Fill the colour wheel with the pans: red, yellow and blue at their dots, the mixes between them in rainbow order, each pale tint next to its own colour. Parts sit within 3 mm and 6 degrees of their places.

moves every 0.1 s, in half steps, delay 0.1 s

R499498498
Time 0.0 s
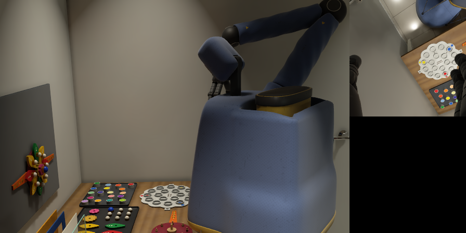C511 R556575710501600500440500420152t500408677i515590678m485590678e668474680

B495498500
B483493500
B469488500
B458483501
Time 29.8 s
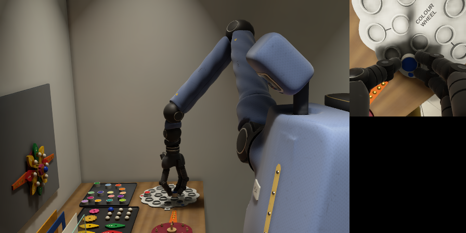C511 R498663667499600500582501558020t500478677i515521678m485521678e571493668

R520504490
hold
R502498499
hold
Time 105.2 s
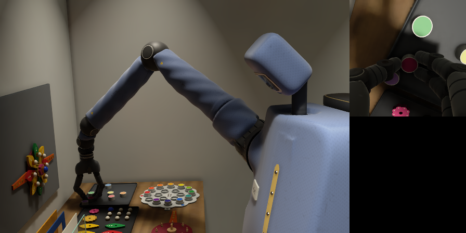C511 R400671680500600500592500539021t500478677i515521678m485522678e485512647

R503488498i500495498m500494498
R503480498t500506498
R503468498
R508460498
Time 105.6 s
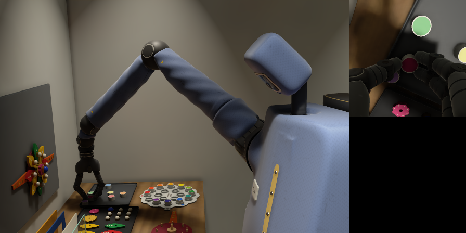C511 R400669680500600500592500539020t500479676i515521678m485522678e486511646

R527458498t500507498e534490522
R553462498e552486536
R587474497i500494499e567476537
R612484493m500493498e573468528
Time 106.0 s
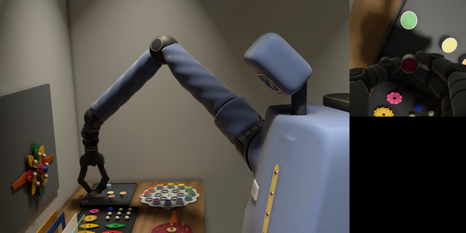C511 R408661680500600500592500539020t500479676i515521678m485522678e494506650

R628494491t500508497e579468527
R631496493i500494498e580470524
R631498493m500493498e576472522
R631502493e574476518
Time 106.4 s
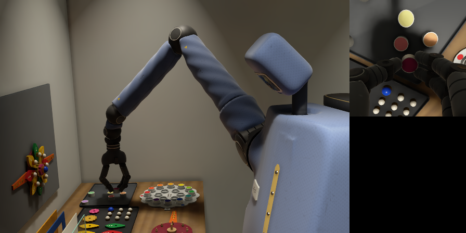C511 R434660678499600500592501539020t500479676i515521678m485522678e513497655

R627508494e568480515
R620512493e559484513
R599512494e544490511
R574510495e528498509
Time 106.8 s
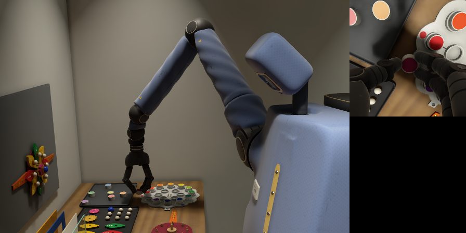C511 R459663677499600500592501539020t500479676i515521678m485522678e530491658

R545508496e511504507
R522504498e501506506
R509500499e494508506
Re494508506
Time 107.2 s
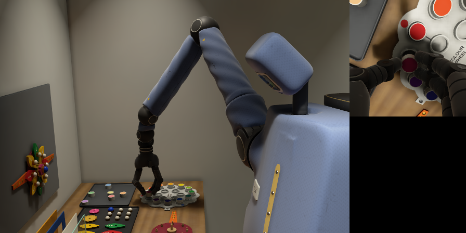C511 R467665676500600500592500539020t500479676i515521678m485522678e535489659

R502496499
hold
R502498499
R500502500
R500508500
R502512499
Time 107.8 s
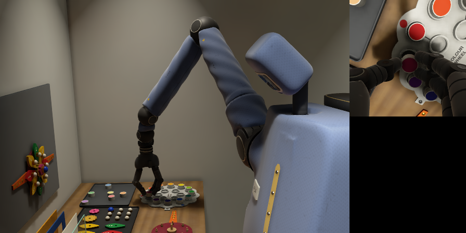C511 R467665677500600500592500539020t500479676i515521678m485522678e534490659

R502514499
R502514499
R502510499
hold
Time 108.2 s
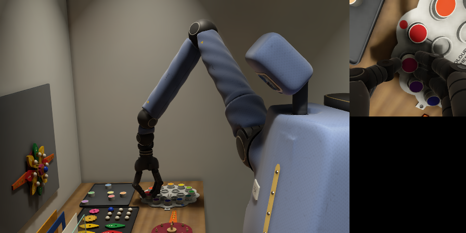C511 R467669677500600500592500539020t500479676i515521678m485522678e533492661

hold
Rt500504499i500497499m500496499
R503496498t500499500i500499500m500499500
R503490498t500499500i500502500m500502500
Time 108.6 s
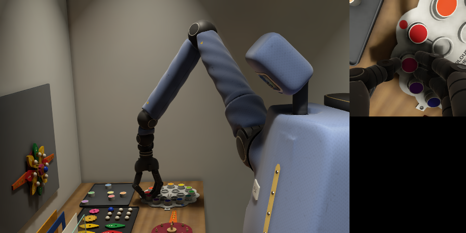C511 R467669677500600500592500539020t500478677i515521678m485522678e533493661

R501484497t500498500i500503500m500503500
R495472499t500497500i500504500m500504500
R486466499i500503500m500503500
R458468504t500497500m500501500
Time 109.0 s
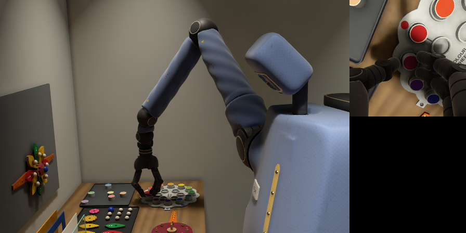C511 R466666677500600500592500539027t500475677i515524678m485525678e534491660

R428476508i500502500e456516496
R398488513i500501500e432530499
R383498515e419542502
R381504516e418548503
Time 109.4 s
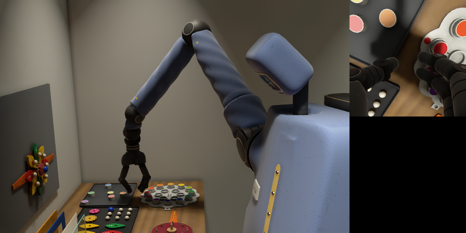C511 R449662679500600500592500539030t500473677i515526678m485526678e526492658

R389504513e420548499
R410504510e433542498
R434504507e449538500
R463502504e469528502
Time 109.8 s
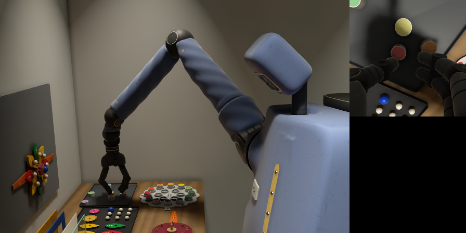C511 R426664683501600500592499539030t500473677i515526678m485526678e508502656

R482500501e481520504
R496498500e490514506
Re494512506
hold
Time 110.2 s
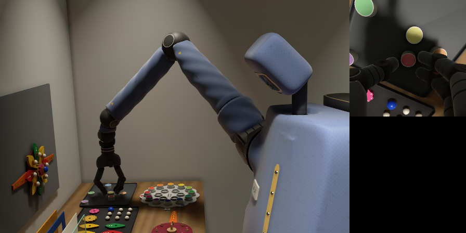C511 R423665683500600500592500539030t500473677i515526678m485526678e506503656

hold
R501502497
R502510496
R502516496
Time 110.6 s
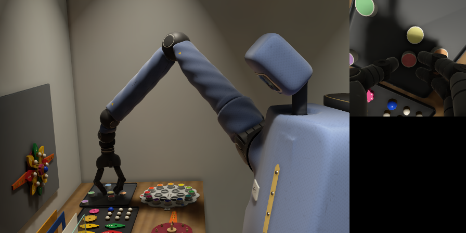C511 R423666683500600500592500539030t500473677i515526678m485526678e506504657

R502518496
R502516499
R502510499
R502504499
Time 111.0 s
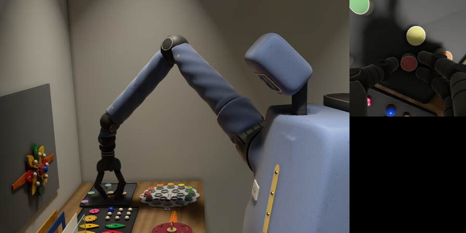C511 R423670683500600500592500539030t500473677i515526678m485526678e504506657

hold
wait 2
Rt500506500i500495500m500495500
hold
Rt500506500i500495500m500495500
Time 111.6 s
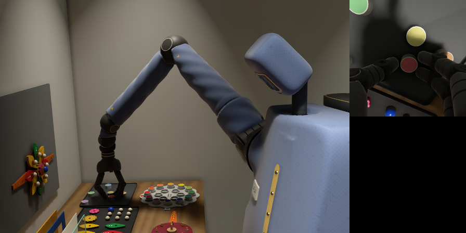C511 R423671683500600500592500539028t500474677i515525678m485525678e504506658

Rt500501500i500495500m500499500
Rt500502499i500499499m500499499
Rt500505498i500497499m500496499
Rt500509497i500496498m500494498
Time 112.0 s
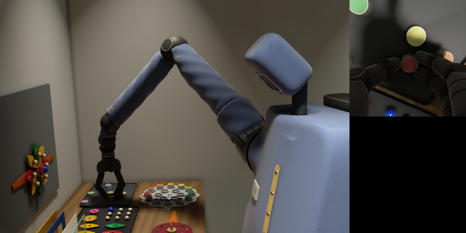C511 R423670683500600500592500539022t500477677i515521678m485522678e504506658

Rt500507498m500495499
R503492498t500506498
R503484498
R503474498
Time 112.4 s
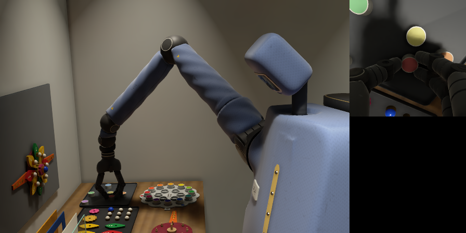C511 R423670683500600500592500539020t500479677i515521678m485522678e504506658

R503464498
R516458500
R537458503
R570468507
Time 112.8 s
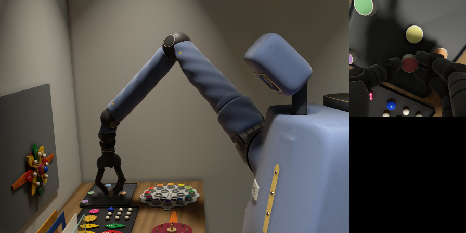C511 R426663683500600500592500539020t500479677i515521678m485522678e510500657

R601480512e565472515
R623492514e573474517
R630498515e575476516
R630504515t500506498i500495499m500494498e571482513
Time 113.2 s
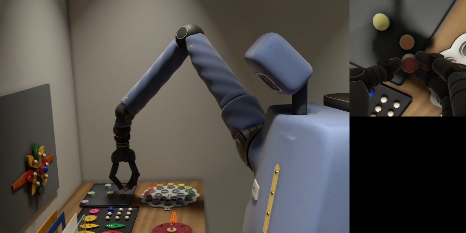C511 R447660686499600500592501539020t500479677i515521678m485522678e527493659

R626508515e563486511
R610514513e550492509
R588514510e534498510
R560510506t500507498i500495498e520502509
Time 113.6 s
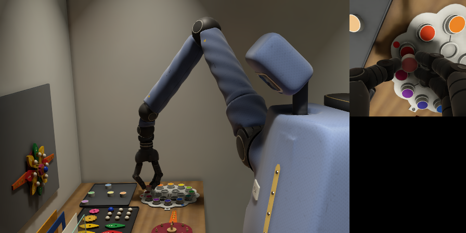C511 R469662688499600500592501539020t500479677i515521678m485522678e538490660

R532506502e505506509
R513502499m500494498e495508508
R506500499
hold
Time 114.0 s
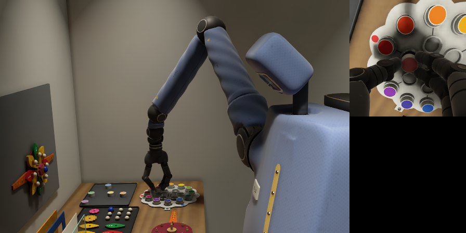C511 R477665689500600500592500539020t500479677i515521678m485522678e541489660

hold
hold
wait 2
R499496498
hold
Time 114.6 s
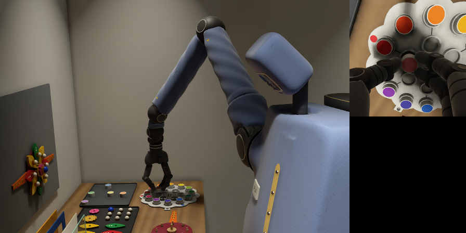C511 R477665689500600500592500539020t500479677i515521678m485521678e541489661

hold
hold
R501502497
R501506497
R501512497
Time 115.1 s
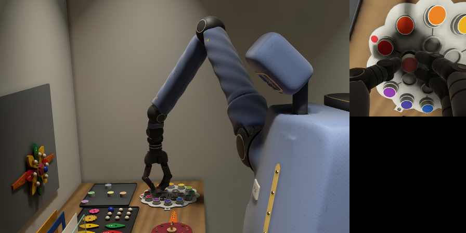C511 R477665689500600500592500539020t500479677i515521678m485521678e541489661

R503514498
R503514498
R502510499
hold
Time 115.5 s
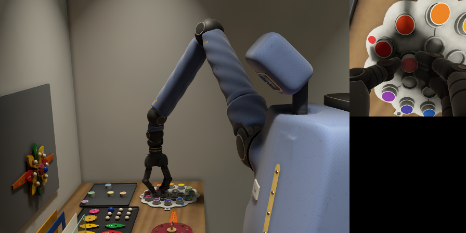C511 R477669689500600500592500539020t500479677i515521678m485521678e540492662

hold
Rt500508497m500494498
Ri500495498
Rt500504498i500497499m500497499
R502496499t500499500i500499500m500499500
R502492499t500498500i500501500m500501500
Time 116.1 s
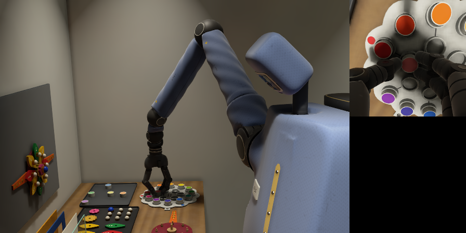C511 R477669689500600500592500539020t500479677i515521678m485522678e539492663

R501486497t500497500i500503500m500503500
R498478497t500497500i500504500m500504500
R495468499t500497500i500504500m500504500
R474466499t500497500i500502500m500502500
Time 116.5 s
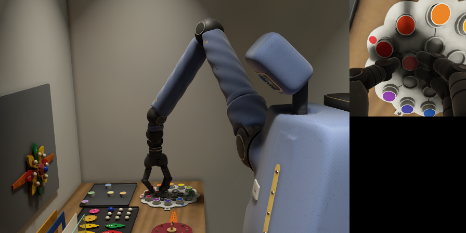C511 R476666689500600500592500539027t500475677i515524678m485525678e540490661

R446472500
R418482503
R398494505e431534506
R389500506e422542507
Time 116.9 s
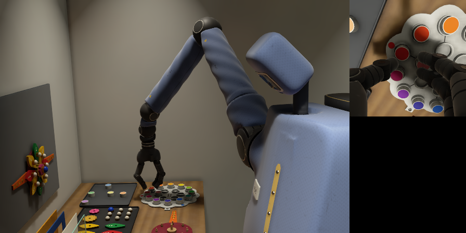C511 R463662690500600500592500539031t500472677i515526678m485526678e532492660

R388504504e422546507
R403504502e433544505
R426506501e445540505
R451504499e462530507
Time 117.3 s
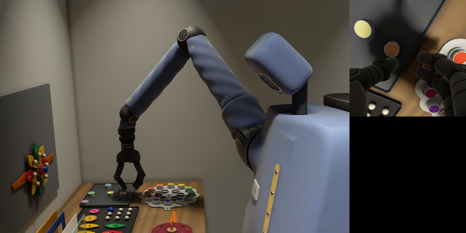C511 R441664691501600500592499539031t500472677i515526678m485526678e518500660

R474500499e478522506
R491498501e490516506
Re494512506
hold
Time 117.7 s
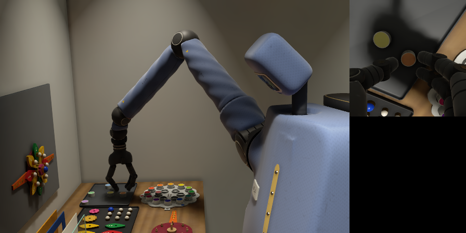C511 R436665691500600500592500539031t500472677i515526678m485526678e515501660

hold
hold
R502504496
R502510496
R503516498
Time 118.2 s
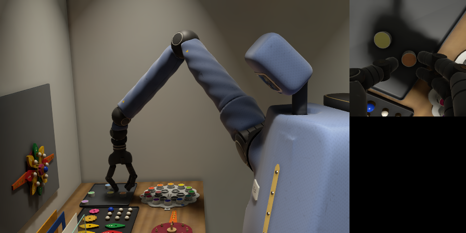C511 R436665691500600500592500539031t500472677i515526678m485526678e515501661

R502518499
R502518499
R501512497
R503504498
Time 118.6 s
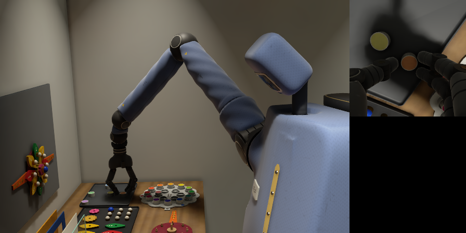C511 R436669691500600500592500539031t500472677i515526678m485526678e514504662

R503498498
hold
hold
Rt500505500i500495500m500495500
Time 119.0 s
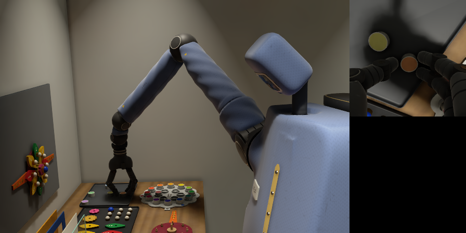C511 R436670691500600500592500539031t500472677i515526678m485526678e513505662

hold
Rt500505500
Rt500505500i500495500m500495500
Rt500501500i500499500m500495500
Rt500503498i500498499m500499499
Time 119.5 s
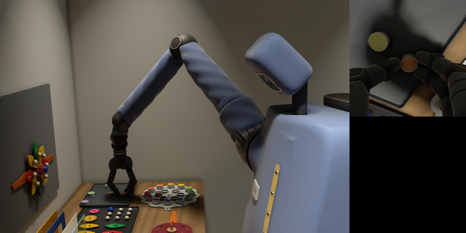C511 R436670691500600500592500539022t500477677i515521678m485522678e513505662

Rt500506497i500497498m500497498
Rt500508497i500495498m500496498
R502492499
R502486499
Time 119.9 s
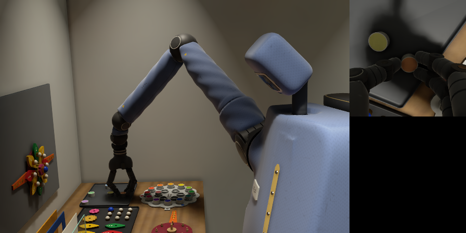C511 R436670691500600500592500539021t500478676i515521678m485521678e513505662

R503474498
R503464498
R514458501m500495498
R533460504
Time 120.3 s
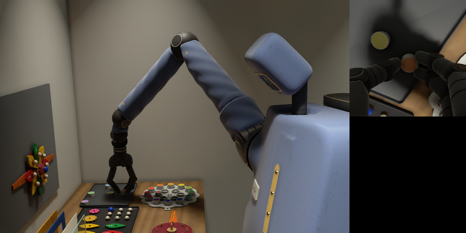C511 R436666691500600500592500539020t500478676i515521678m485521678e515502661

R562468509t500507498i500494498
R591480515
R610490520e562478509
R618498522e561480508
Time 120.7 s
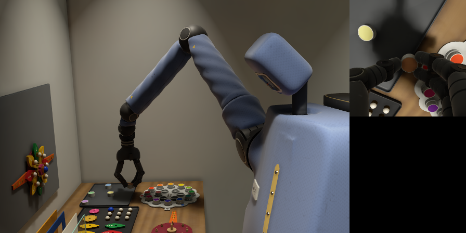C511 R450660694499600500592500539020t500478676i515521678m485521677e529494661

R617504520e556486508
R614510518e552492508
R599512517e540496508
R578512514
